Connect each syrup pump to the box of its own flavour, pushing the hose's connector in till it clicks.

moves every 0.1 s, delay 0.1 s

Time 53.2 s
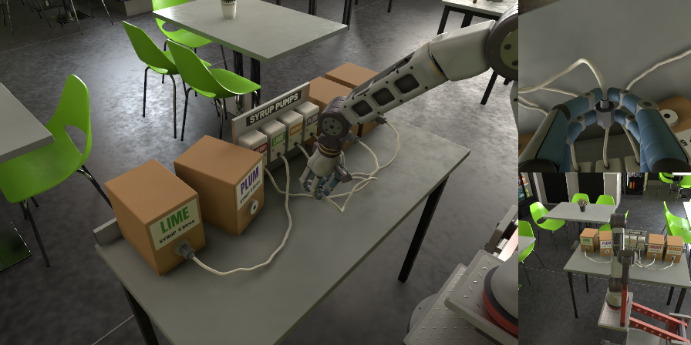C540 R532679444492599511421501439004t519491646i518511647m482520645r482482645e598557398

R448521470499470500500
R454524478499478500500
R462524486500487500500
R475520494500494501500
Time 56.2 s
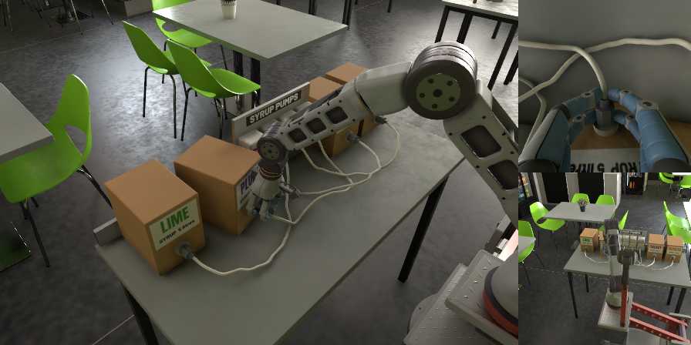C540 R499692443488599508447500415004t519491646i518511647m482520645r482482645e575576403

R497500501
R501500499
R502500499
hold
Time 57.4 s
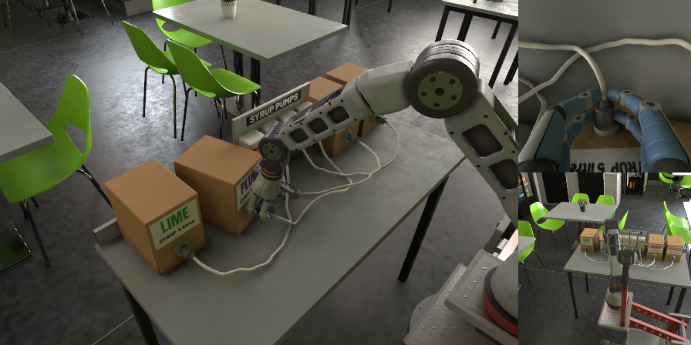C540 R499692442487599509447500415020t519481646i518517646m482523646r482479646e575575403

Rt500492501i500510501r500494501
Rt500499500i500503500m500502500r500498500
Rt500502500i500499500
Rt500502500m500499500r500501500
Rr500501500
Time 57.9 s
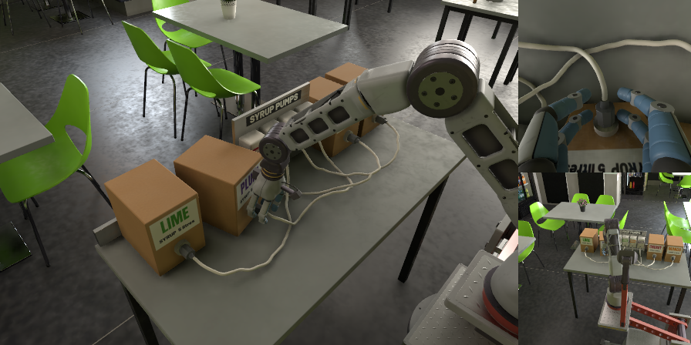C540 R500692442487599508447500415035t518475647i518526647m482525647r482474647e575575403

Ri500499500
hold
R500499500t500498500i500501500m500501500r500499500
R502493499t500495500i500505500m500505500r500495500
R505484497t500492500i500508500m500508500r500492500
R510470494t500490500i500511500m500511500r500489500
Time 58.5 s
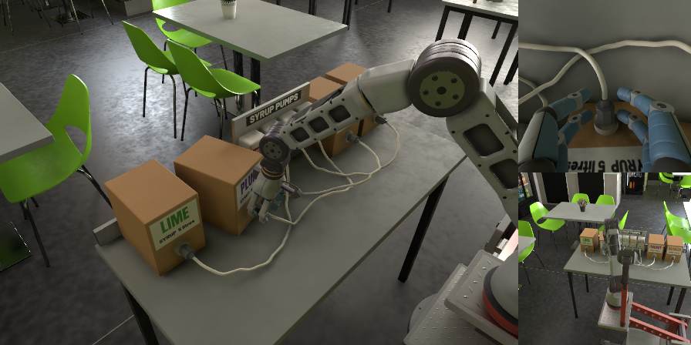C540 R501690442487599508447500415043t518470647i518529647m482529647r482471647e577573402

R514459491t500489500i500512500m500512500r500488500
R521453487t500488500i500512500m500512500r500488500
R525453484t500488500i500512500m500512500r500488500
R528455483t500488500i500512500m500512500r500488500
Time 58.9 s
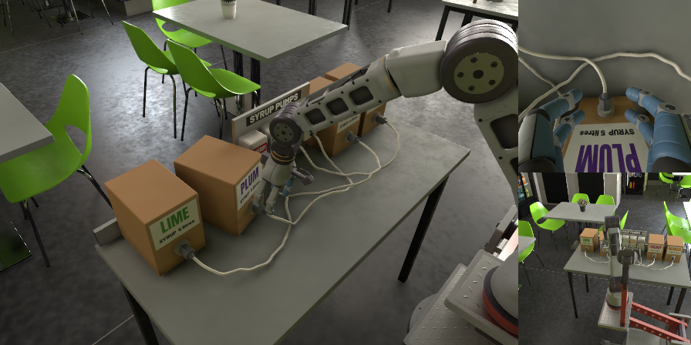C540 R508672437486599509447500415070t518456647i518543647m482542647r482457647e589562396

R527460484t500489500i500512500m500512500r500488500
R521471488
R514482492
R506492496
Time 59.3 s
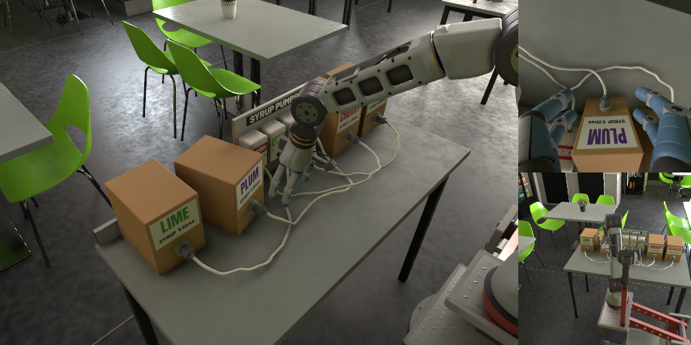C540 R517660432486599509447500415092t518446647i518554647m482554647r482446647e600554390

hold
R500500500
hold
hold
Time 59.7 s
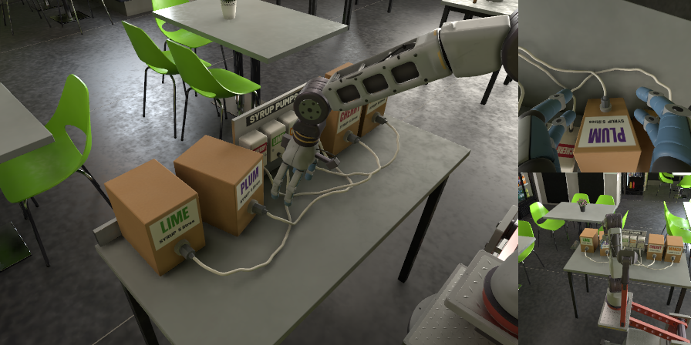C540 R518659431487599508447500415093t518446647i518554647m482554647r482446647e601554390

hold
hold
hold
hold
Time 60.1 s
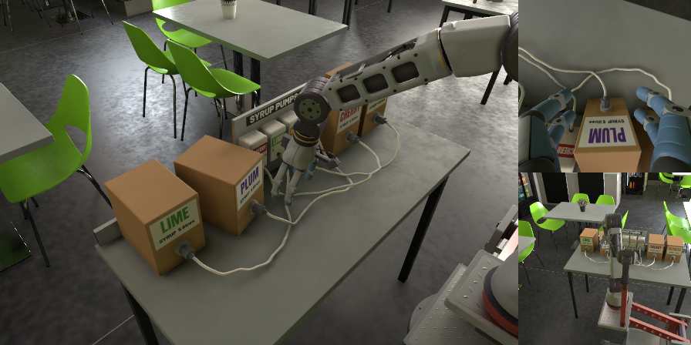C540 R518659431487599508447500415093t518446647i518554647m482554647r482446647e601554390

hold
hold
hold
hold
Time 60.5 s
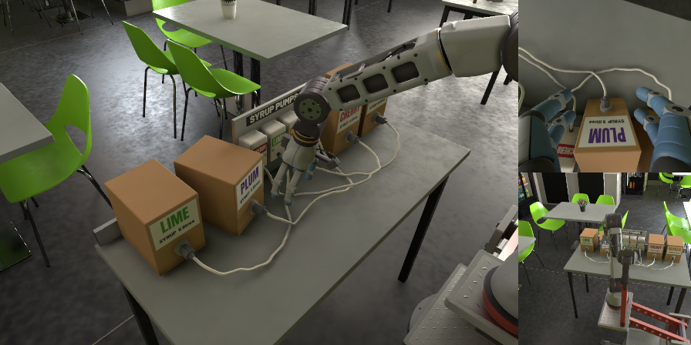C540 R518659431487599508447500415093t518446647i518554647m482554647r482446647e601554390

done
